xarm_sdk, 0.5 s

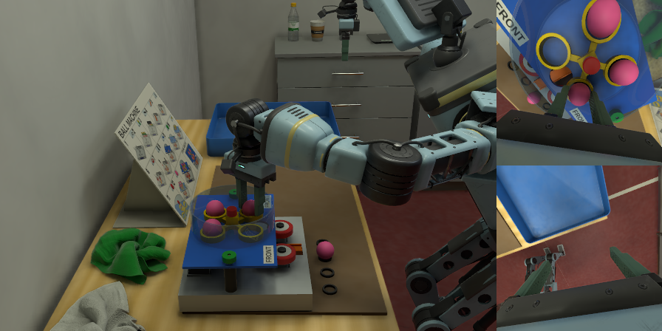R 380 -486 290, 0 0 -100, 0 -100 0, 110. L 584 363 147, 0 0 -100, 82 -57 0, 39. Base. Camera 413 1374 728, 15 -89 -42, -99 -16 -3
right.set_servo_cartesian([380.1, -486.1, 290.2, -179.9, 0.3, 0.0])
right.set_gripper_position(850)
left.set_servo_cartesian([584.3, 362.9, 147.2, 179.9, 0.0, 55.3])
left.set_gripper_position(301)
base.move(0.0, 0.0, 0.0)

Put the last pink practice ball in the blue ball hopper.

right.set_servo_cartesian([380.0, -486.2, 290.3, -179.9, 0.3, 0.0])
left.set_servo_cartesian([583.9, 362.8, 162.3, 180.0, 0.0, 55.6])
left.set_gripper_position(356)
base.move(0.0, 0.2, 0.0)
